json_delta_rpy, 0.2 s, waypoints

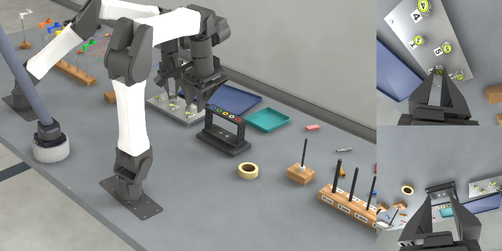R 308 -256 163, 17 0 -99, 1 100 0, 42. L 449 9 38, 5 -5 -100, -79 60 -7, 19. Camera -579 -1245 885, 57 65 -51, 76 -65 3

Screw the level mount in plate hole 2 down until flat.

{"left": {"position": {"x": -1.2, "y": 0.7, "z": -0.3}, "rotation": {"roll": 3.2, "pitch": -4.2, "yaw": -22.7}, "grip": 0.22}}
